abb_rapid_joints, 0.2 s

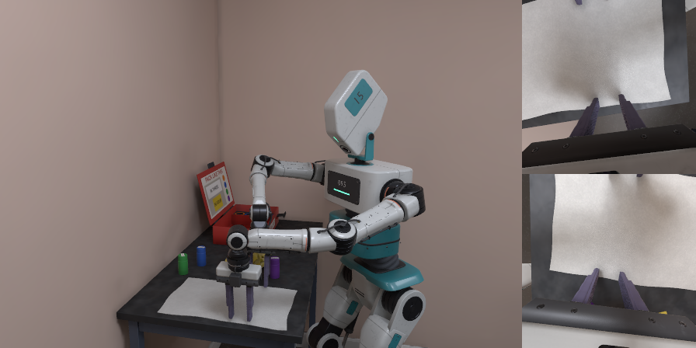R joints 101 10 -118 84 -77 62 16, 484 -18 20, 4 5 -100, 80 -61 0, 47. L joints 75 11 -65 39 -112 93 -103, 618 158 21, -5 -6 -100, -80 61 0, 47. Torso joints 325. Base. Camera 985 1160 669, -39 -90 -19, -92 40 0
T_ROB_R: MoveAbsJ [100.8,10.4,-118.0,84.5,-76.8,62.1,16.1], vmax, fine, tool0;
T_ROB_R: g_MoveTo 47.1;
T_ROB_L: MoveAbsJ [75.1,10.8,-64.8,39.0,-112.3,93.1,-102.6], vmax, fine, tool0;
T_ROB_L: g_MoveTo 47.0;
Set_torso [324.6];
Set_base [0.0,0.0,0.0];

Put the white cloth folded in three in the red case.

T_ROB_R: MoveAbsJ [99.7,10.2,-118.5,84.0,-77.7,61.2,16.2], vmax, fine, tool0;
T_ROB_L: MoveAbsJ [74.3,10.4,-65.1,38.0,-112.5,91.7,-103.1], vmax, fine, tool0;
